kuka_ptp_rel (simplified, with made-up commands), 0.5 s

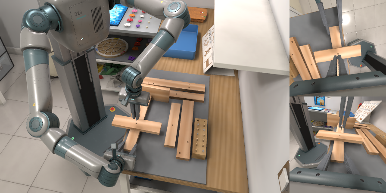R joints 45 33 -48 59 109 -97 75, 575 -201 832, -40 76 -51, 88 47 0, 50. L joints 95 -2 -114 91 -83 69 28, 522 -99 915, -4 6 -100, -88 -47 0, 6. Torso joints 771. Base. Camera 1085 -628 1818, -49 51 -71, 73 68 -1

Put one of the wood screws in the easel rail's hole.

R: PTP_REL {A1 0.21, A2 -0.27, A3 -0.08, A4 -0.62, A5 -0.14, A6 -0.23, A7 -0.41}
R: GRIP(40.0)
L: PTP_REL {A1 -0.05, A2 -0.01, A3 0.01, A4 -0.26, A5 0.07, A6 0.06, A7 -0.25}
L: GRIP(0.0)
